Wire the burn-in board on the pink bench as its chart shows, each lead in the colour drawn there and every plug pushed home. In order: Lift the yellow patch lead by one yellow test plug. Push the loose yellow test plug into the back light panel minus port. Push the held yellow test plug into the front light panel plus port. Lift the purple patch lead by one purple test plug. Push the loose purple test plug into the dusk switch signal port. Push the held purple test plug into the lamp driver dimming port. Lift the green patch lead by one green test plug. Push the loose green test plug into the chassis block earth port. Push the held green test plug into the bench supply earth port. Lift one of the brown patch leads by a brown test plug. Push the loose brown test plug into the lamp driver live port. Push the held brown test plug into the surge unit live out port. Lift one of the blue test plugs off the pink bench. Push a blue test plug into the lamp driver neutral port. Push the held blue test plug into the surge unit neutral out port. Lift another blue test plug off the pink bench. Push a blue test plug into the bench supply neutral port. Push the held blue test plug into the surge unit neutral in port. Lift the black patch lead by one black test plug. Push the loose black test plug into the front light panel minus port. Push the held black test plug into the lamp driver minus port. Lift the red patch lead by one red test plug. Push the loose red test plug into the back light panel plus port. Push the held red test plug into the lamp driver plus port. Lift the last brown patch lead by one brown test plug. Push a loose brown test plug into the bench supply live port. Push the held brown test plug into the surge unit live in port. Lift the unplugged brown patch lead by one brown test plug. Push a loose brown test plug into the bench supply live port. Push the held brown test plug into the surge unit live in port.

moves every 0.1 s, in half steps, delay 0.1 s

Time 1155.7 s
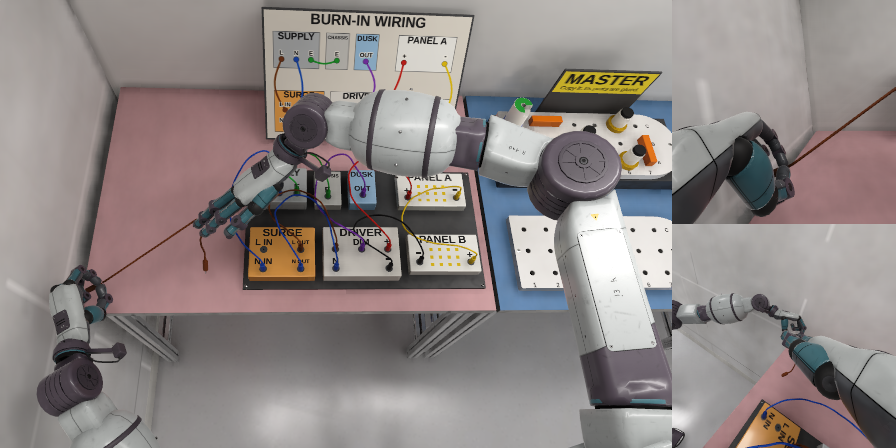C565 R484741358511596474403505477035t572628591i538677620m506690625e608669348 L392776336512575565559548435000t527451634i530433637m509444578e462785194

hold
hold
Rm498498502
hold
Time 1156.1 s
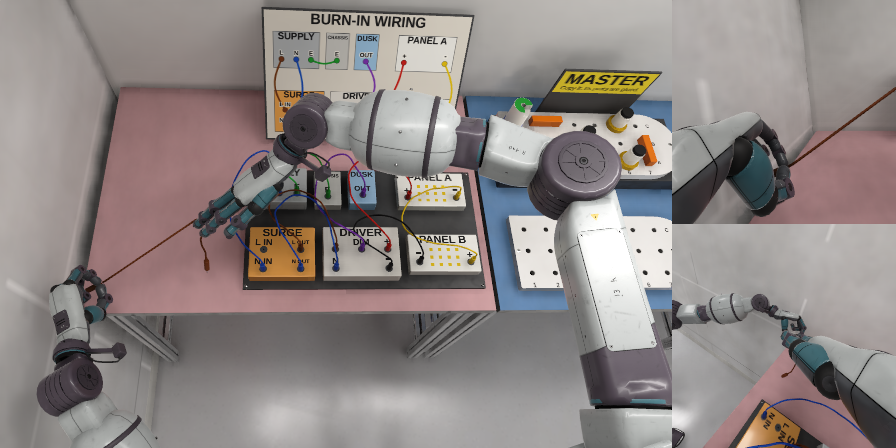C565 R484741358511596474403505477035t572628591i538677620m506690625e608669348 L392776336512575565559548435000t527451634i530433637m509444578e462785194

hold
L495504496
L504498500e507502505
L513492505e509504510
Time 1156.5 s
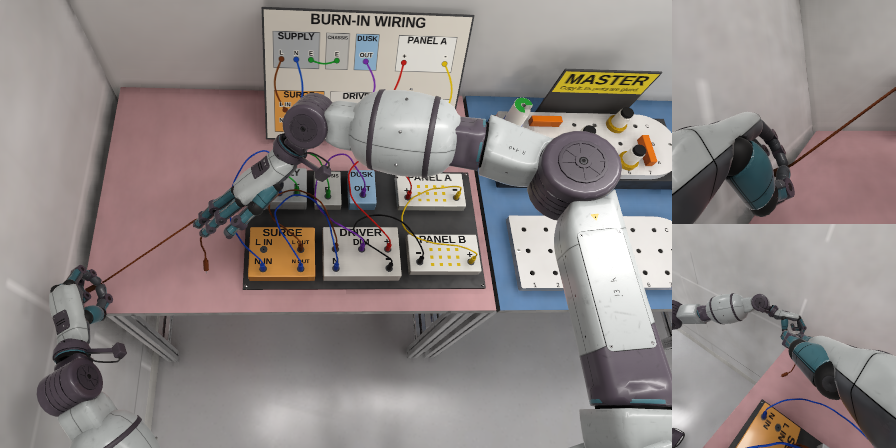C565 R484741358511596474403504477035t572628591i538677620m506689626e608669348 L393776336512575565559548435000t527451634i530433637m509444578e462785194

L518490509e511506510
Rm499499502 L523488508e509506510
Rm500500501 L524486509e511506510
L524482511e511504510
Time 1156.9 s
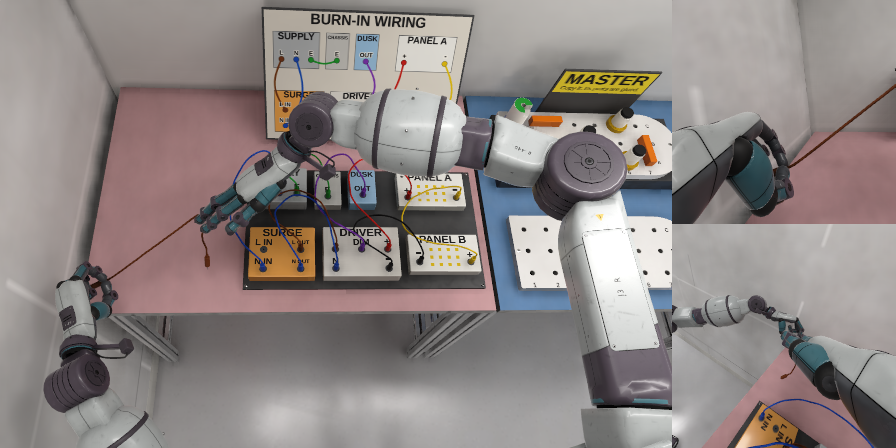C565 R485739359507596474402501479034t572628591i538677620m505688627e611670349 L397773337511575565559548435000t526451634i529433637m509444578e465786196

Rm501501499 L524484511e511504510
L517488506e508502507
Rm501501498 Le503502503
hold
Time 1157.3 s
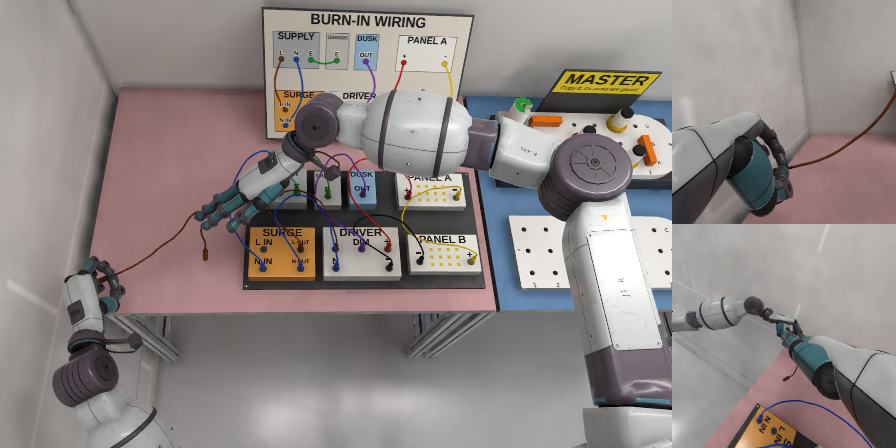C565 R485739360503596474402498480034t572628591i538677620m506689627e613671349 L401770339511575565559548435000t525451634i529433637m509444578e467787198

hold
Rm500501499
Rm500501499
L502500501
